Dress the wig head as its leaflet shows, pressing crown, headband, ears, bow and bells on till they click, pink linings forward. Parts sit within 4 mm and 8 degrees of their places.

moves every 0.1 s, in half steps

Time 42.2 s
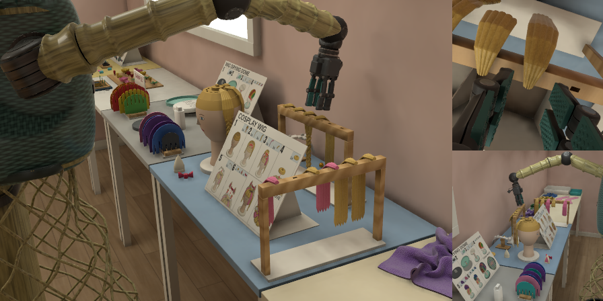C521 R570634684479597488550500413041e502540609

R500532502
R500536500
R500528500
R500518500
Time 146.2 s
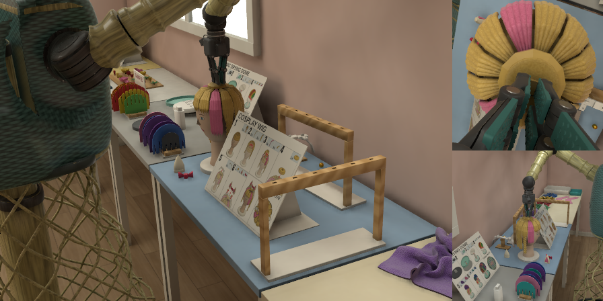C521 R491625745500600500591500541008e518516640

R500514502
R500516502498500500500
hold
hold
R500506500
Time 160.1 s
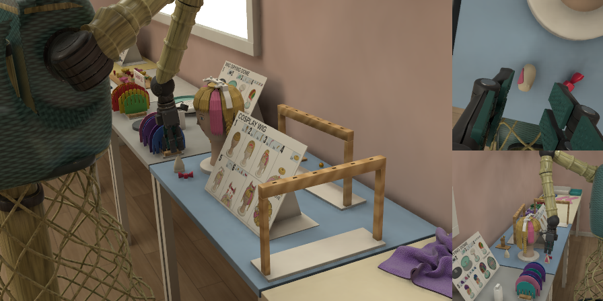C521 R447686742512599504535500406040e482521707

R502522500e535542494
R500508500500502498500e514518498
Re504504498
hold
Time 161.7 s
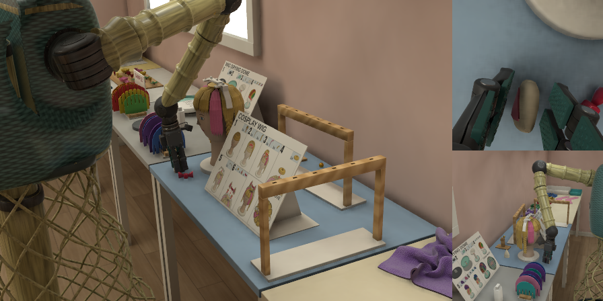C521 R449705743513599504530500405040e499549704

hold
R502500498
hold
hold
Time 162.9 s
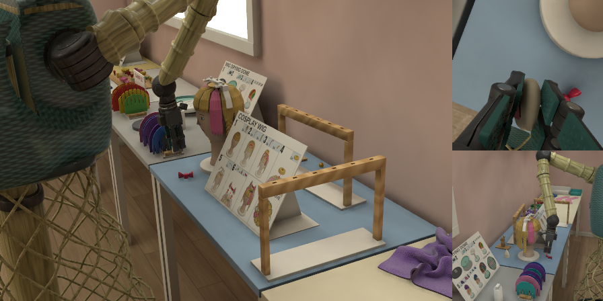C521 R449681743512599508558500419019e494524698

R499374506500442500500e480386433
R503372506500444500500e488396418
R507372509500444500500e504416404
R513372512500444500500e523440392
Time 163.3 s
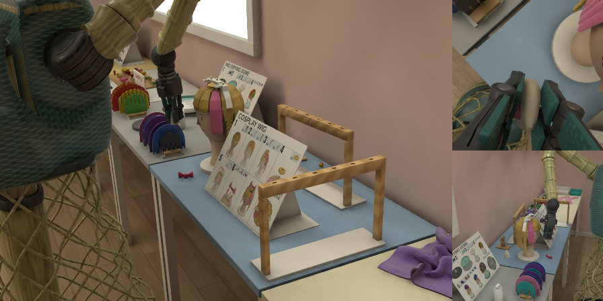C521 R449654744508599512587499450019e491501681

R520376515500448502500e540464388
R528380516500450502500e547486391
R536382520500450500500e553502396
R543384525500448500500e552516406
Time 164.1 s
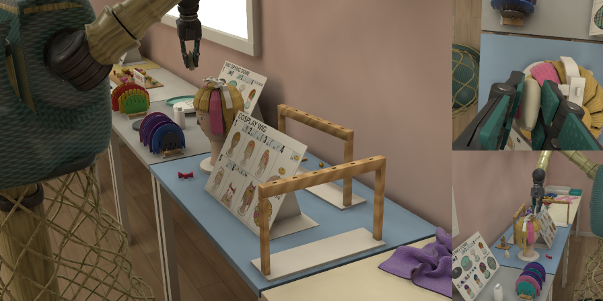C521 R469609754497599513597500526019e511505643

R577508533500468500500e534552498
R548526522500482500500e521538507
R525532513e513524510
R511530507e507516509
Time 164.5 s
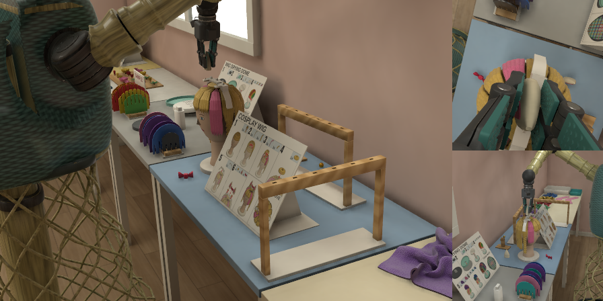C521 R481613759494599512591501541019e516514644

R506520503e503508504
hold
hold
hold
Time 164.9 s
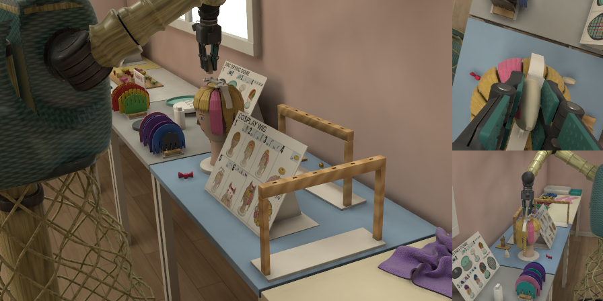C521 R482615760494599512591500541019e516515645

hold
hold
R500500502
hold
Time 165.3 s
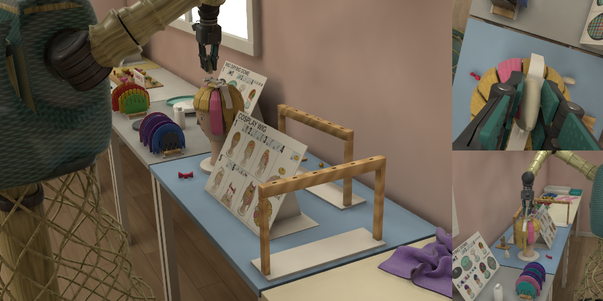C521 R482615760494599512591500540019e516515645

R498500502
hold
hold
hold
R506502503
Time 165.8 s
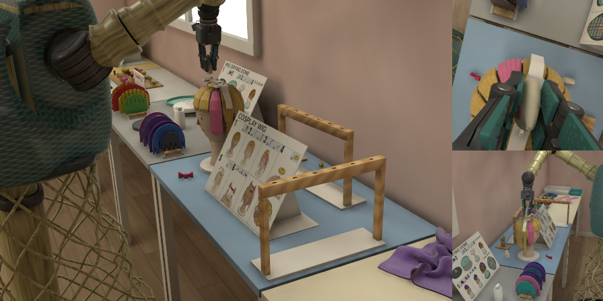C521 R482615760494599512591500541019e516515645

R511506505500502500500
R511508505
R508510503500502500500
R502510500
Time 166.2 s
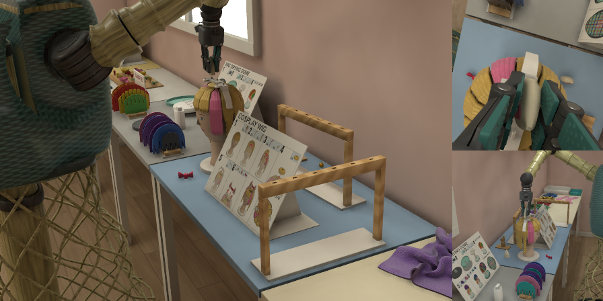C521 R484617761494599512592501539019e517516646

R498510500
R498510500
R500508500
R500504500
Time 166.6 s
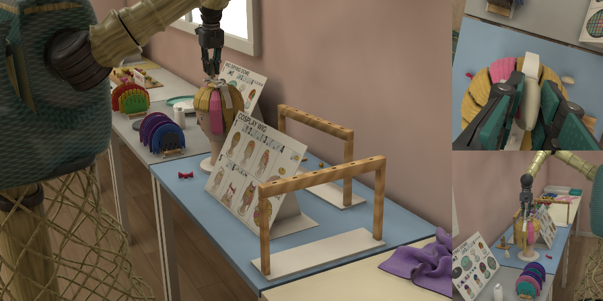C521 R484619761494599512592501539019e517517646

hold
hold
R500508500
R500516500
R500520500e507516505
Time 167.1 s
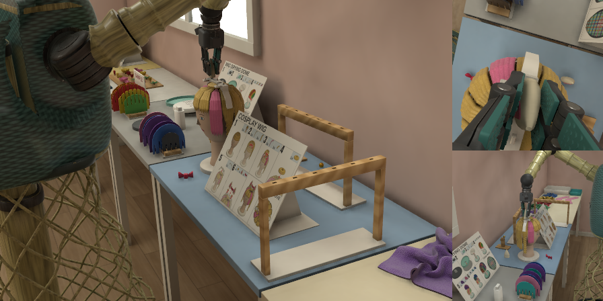C521 R484619761494599513592500539019e517517646

R500524500e507516505
hold
hold
R498504500
R496484500
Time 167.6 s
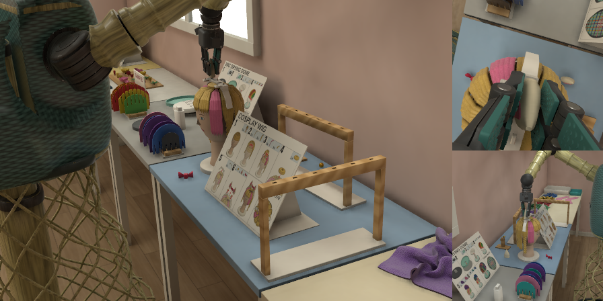C521 R484619761494599513592500539019e517517646

R490476497
R483478494
R487488494
hold
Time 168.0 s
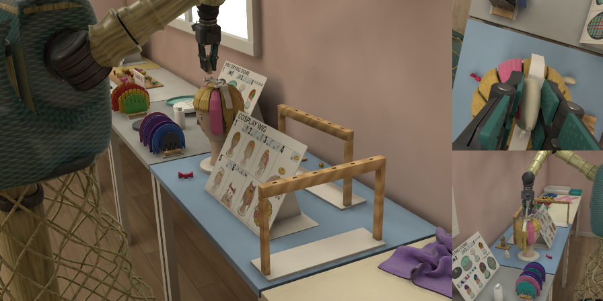C521 R481615760494599513592500539019e516514645

hold
hold
R506502503
R511504505
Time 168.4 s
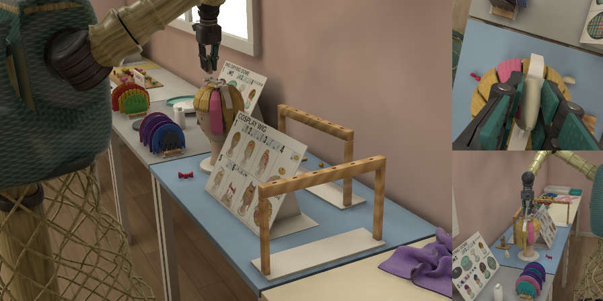C521 R482616760494599512592501539019e516514645

R511508505e508514501
R507510505
R504512502
R500510500
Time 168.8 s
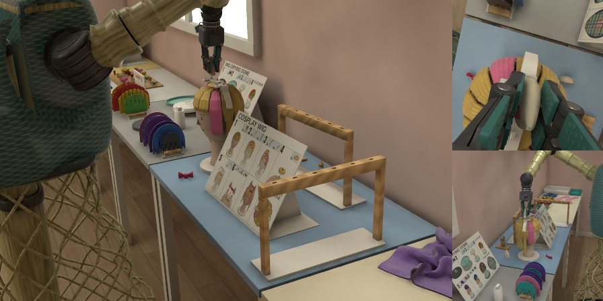C521 R484618761494599512592501539019e517517646

R498510500
R498508500
R500506500
hold
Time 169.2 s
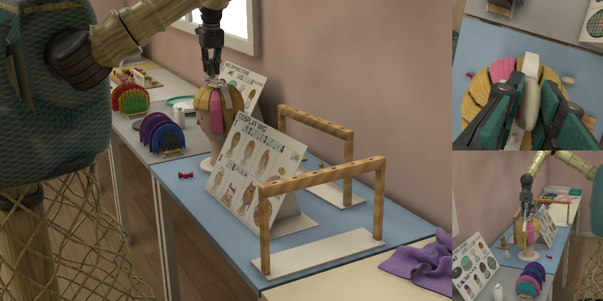C521 R484619761494599512592501539019e517517646

hold
hold
R500504502
hold
R500506502
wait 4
R500506500
hold
R498506502
hold
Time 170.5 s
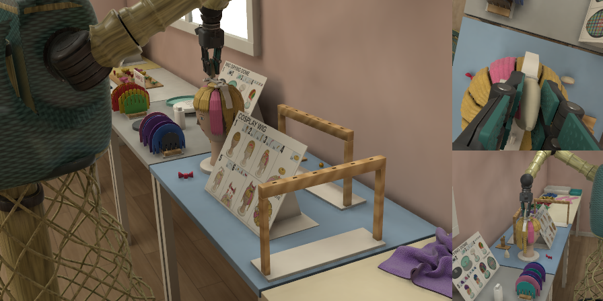C521 R484619761494599512592500539019e517517646

hold
R498506504
R499506506
R502506504
R502506502
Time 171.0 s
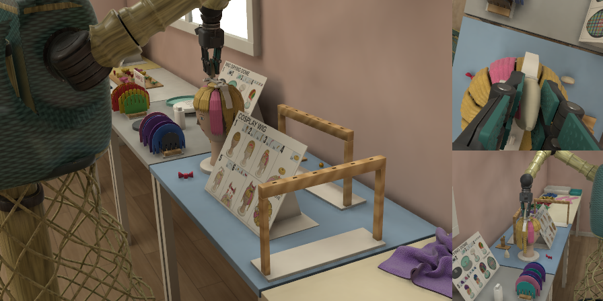C521 R484619761494599512592501539019e517517647

R504506500
hold
R504506498
R502506496
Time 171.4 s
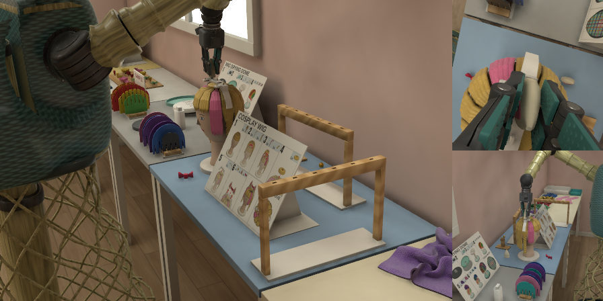C521 R484619761494599513592501539019e517517646

R503506494
R498506496
R497506496
R494506497
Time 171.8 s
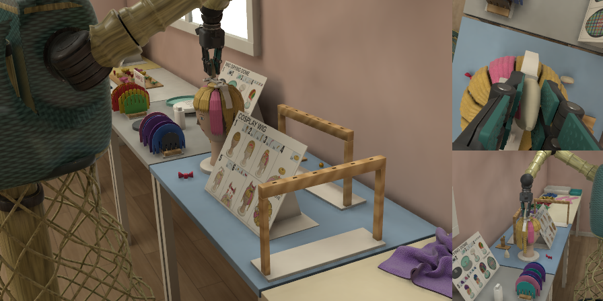C521 R485619760494599513592500539019e517517645

R494506499
R492506501
R492506503
R496506502
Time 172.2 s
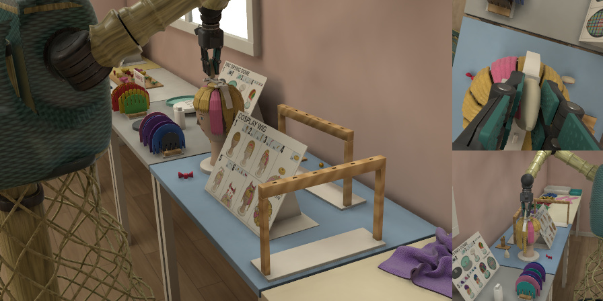C521 R484619760495599513592500539019e517516646

R502506500
hold
hold
hold
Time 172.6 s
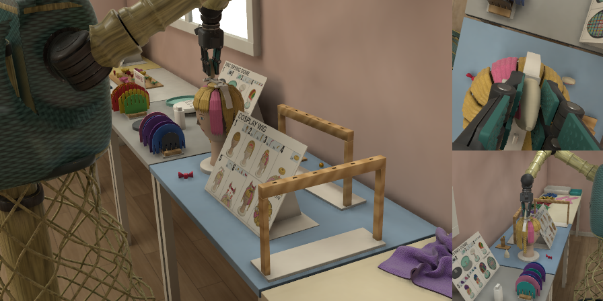C521 R484619760494599513592501539019e517517646

R500506502
R500506504
R501506506
R501506508
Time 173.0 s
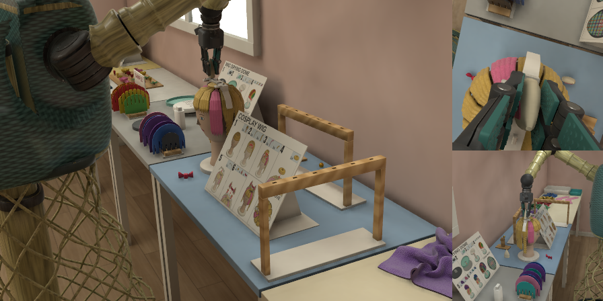C521 R484620761494599512592501539019e517517646

R499506508
R500502502
R500500500
R500502500500500500500
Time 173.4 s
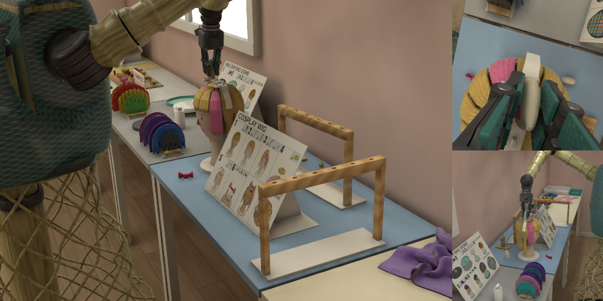C521 R484620761494599512592501539019e517517647

R500504500
R500506500
R500506500500500498500
R500508500
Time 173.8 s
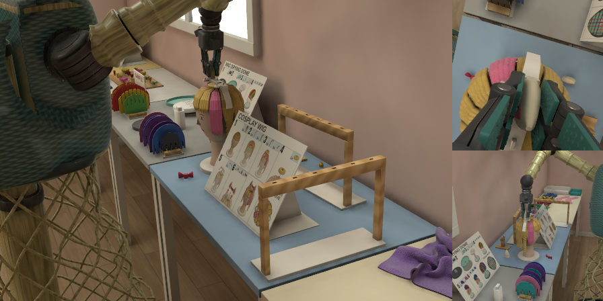C521 R484621761495599512592500539019e517517648

R500510500
R500510500
hold
R500510500498500500500
R500508500
hold
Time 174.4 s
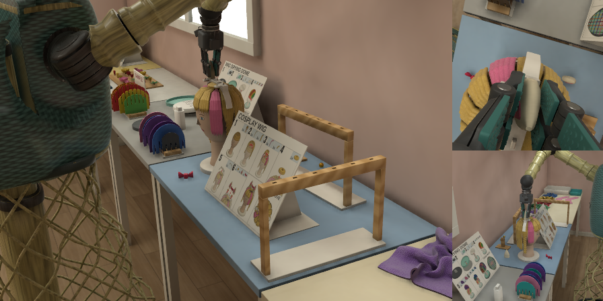C521 R484621761495599511592500539019e516516648

hold
R500500500
hold
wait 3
R500504502502500502500
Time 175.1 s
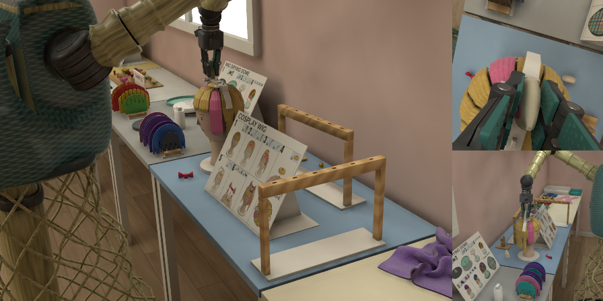C521 R484621761495599511592500539019e516516648

R500510502
R500514500
R500516500502500500500
hold
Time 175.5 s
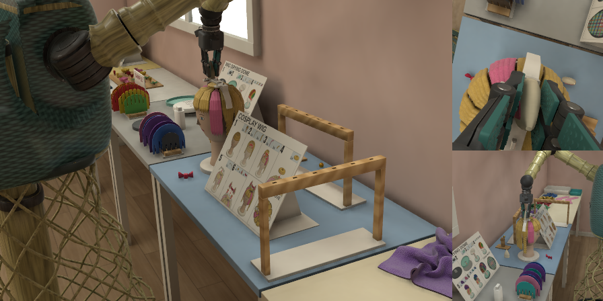C521 R484621761494599512592501539019e517517648

R500516502
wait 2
R500506502
R500498502
hold
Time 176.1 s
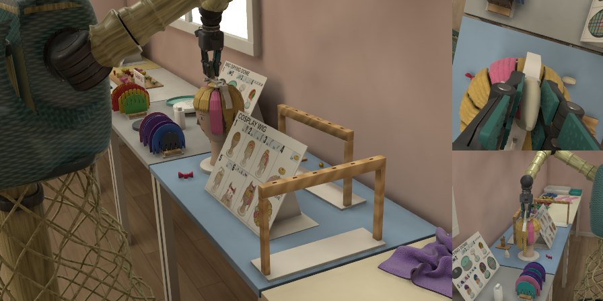C521 R484621761494599512592501539019e517516648

R500498502
hold
hold
hold
R500500502502500500511
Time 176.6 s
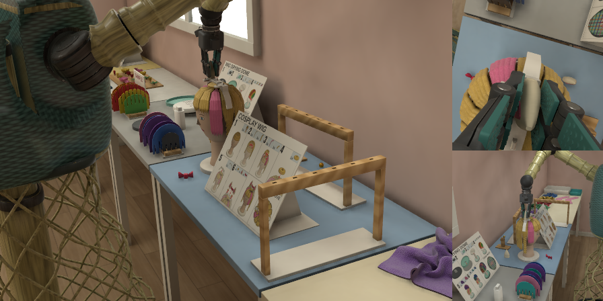C521 R484621761494599512592501539019e517516648

R500498500500500500500
R500480500e501498492
R500460500
R500444500
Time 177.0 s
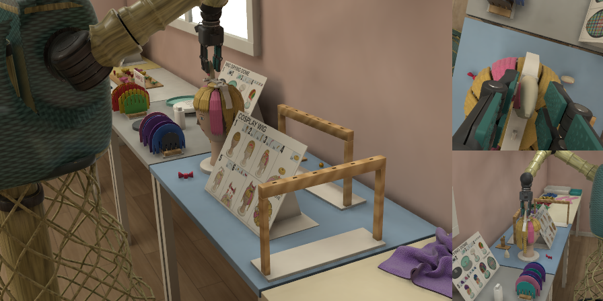C521 R484616761494599512592501539030e516515646

R504438502502496500500
R519440508502486500500e505500478
R540450515504472502510
R565478526504462502500
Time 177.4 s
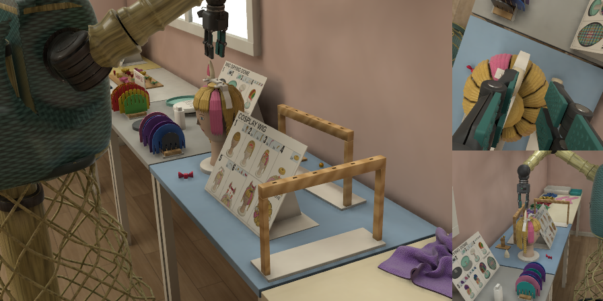C521 R490603763491599513585501552038e517515642

R580508538506456503500
R579544546506452503500e535582526
R573570545506450503500e534594536
R564592540504448502500e527598542
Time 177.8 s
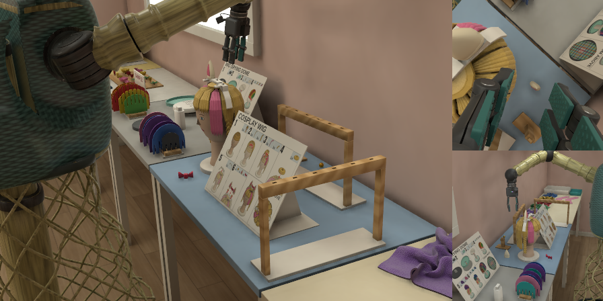C521 R505611771485598512565501576040e524530647

R552600535504446502500e521598545
R543606531506446503500e517598544
R535612528504446502500e509592545
R530616522504446502500e504592547
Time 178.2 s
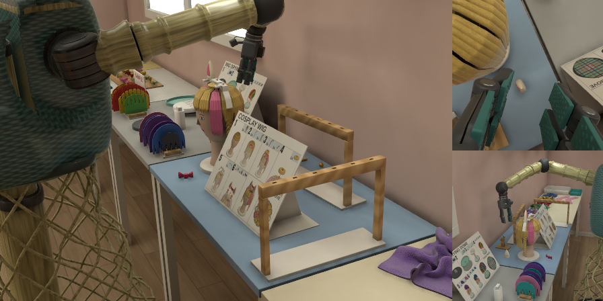C521 R516637778477597505524501597040e527551657

R524618515502446502500e499586542
R519618510502448500500e495582542
R513618506502448500500e491580539
R508620501502446500500e489580541
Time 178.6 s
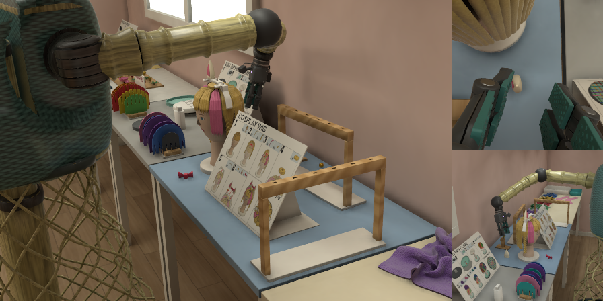C521 R520662780474596496484500599040e526570666

R504618497500448500500e485574539
R503612494500454500500e484566534
R500602496500460500500e482562530
R500574496500470498500e487548525
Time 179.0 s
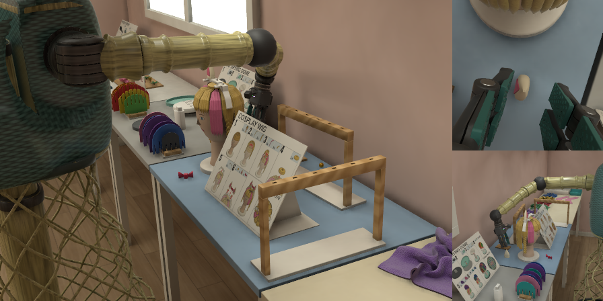C521 R521685779475596487453500588040e523586674

R498548498500482498500e491526511
R498524498
hold
hold
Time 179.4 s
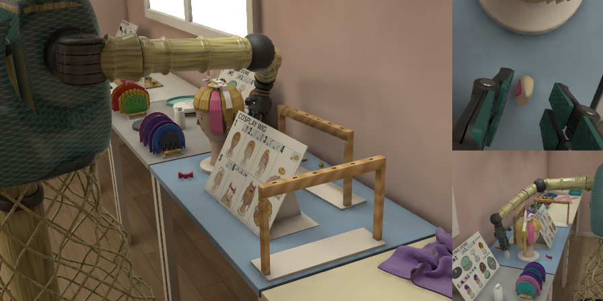C521 R521689779476596486448500586040e521589676

hold
R500516500500502500500
R498536500500504500500
R498550500500504500500
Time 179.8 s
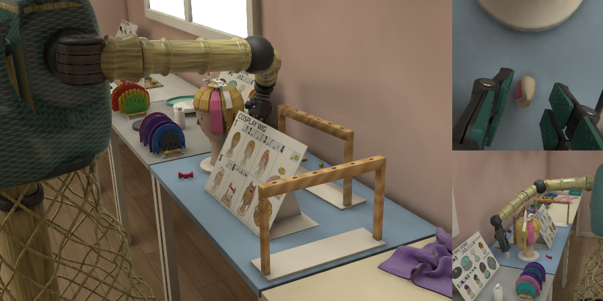C521 R521694779476596486450500587040e521591677

R498552500
R498546500500502500500e493536505
R500534500
R500522498
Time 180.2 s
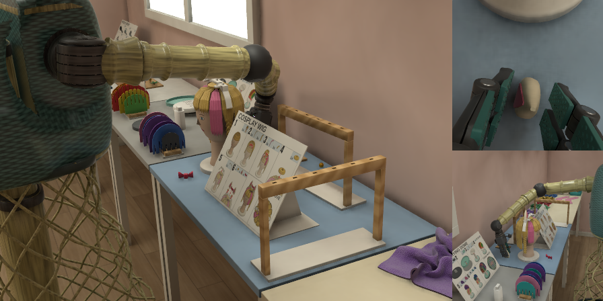C521 R521704778476596486451500587040e519598678

R500508500
hold
R500500500
R500500500500500500460
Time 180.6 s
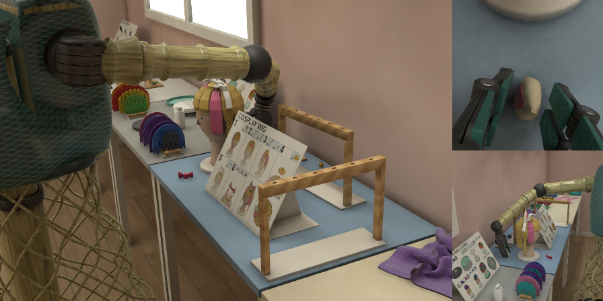C521 R521704778476596486451500587040e519598678

hold
hold
hold
hold
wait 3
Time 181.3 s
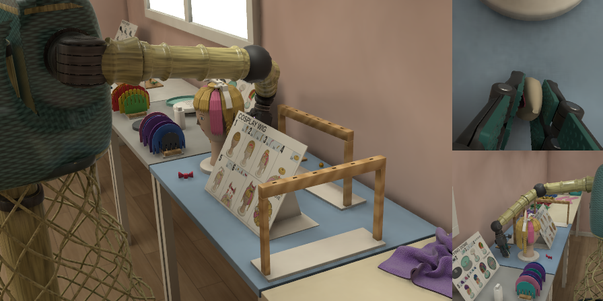C521 R521704779476596486451500587018e519599678

R500476500500502500500
R500448500500506500500
R500414498500520500500e521448472
R497392496500536502500e527438459
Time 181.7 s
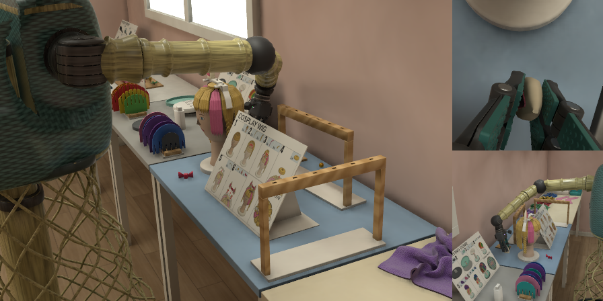C521 R521691778475596489461500592018e522592675

R495376493500548502500e529424447
R495372493500554502500e527420447
R493370493500554502500e523422446
R491372495500554502500e517420446
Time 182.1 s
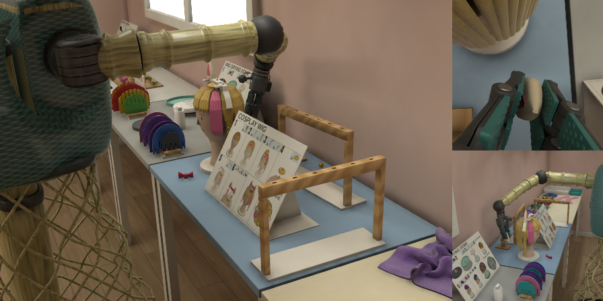C521 R519664777473596500499499600018e527575663

R491368495500556502500e512416449
R489370495498554504500e506416454
R485372490500554504500e504418454
R480374483500554502500e499410445
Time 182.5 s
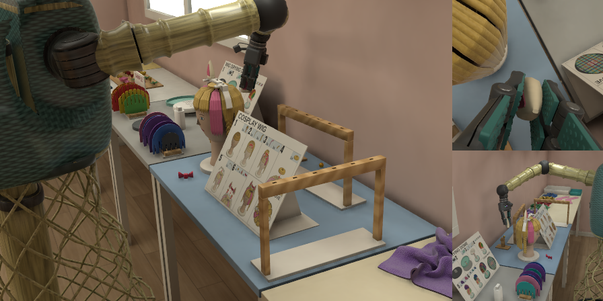C521 R517636775475596511540499592018e529556653

R470386462500554502500e496408433
R459396441500554502500e494410417
R449418421500550502500e493420405
R445438407498546502500e490428400
